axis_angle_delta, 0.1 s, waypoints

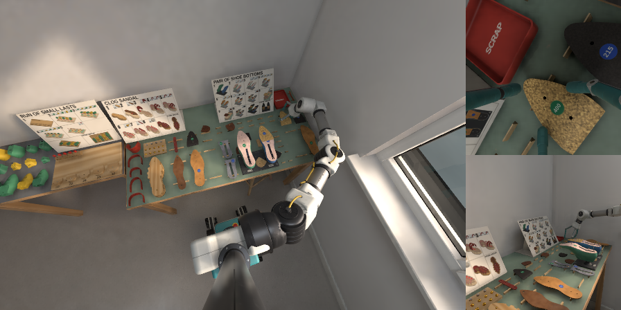R 693 -614 836, 45 -2 -89, -89 4 -45, 71, tips 0 -41 199, 37 20 200, -38 20 200. Base. Camera 54 -29 1880, 39 -11 -91, -29 -96 -1

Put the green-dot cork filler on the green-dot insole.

position: 0.0 0.0 0.9; rotation: -0.49 0.28 0.83 0.7; gripper: 6.8; thumb: 0.0 0.0 0.0; index: -0.3 -0.1 0.0; middle: 0.3 0.0 0.0
base: 0.0 0.1 0.0
